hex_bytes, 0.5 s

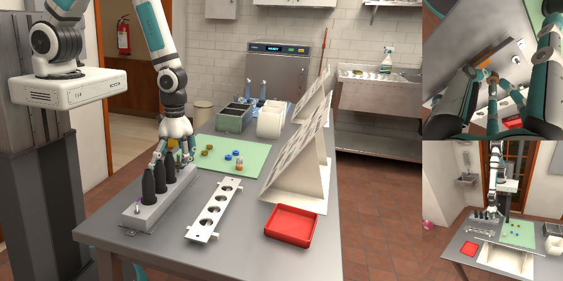R -85 414 875, 7 100 -3, 94 -7 -33, 23, tips 0 -19 147, 109 -36 133, 12 16 146, -11 16 147, -110 -36 132. Base. Camera 1348, 1 36 93, 100 -4 0

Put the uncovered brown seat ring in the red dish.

78E9AB496800800800F348008008007EF80D80480080080080180780C81E80A820800800800
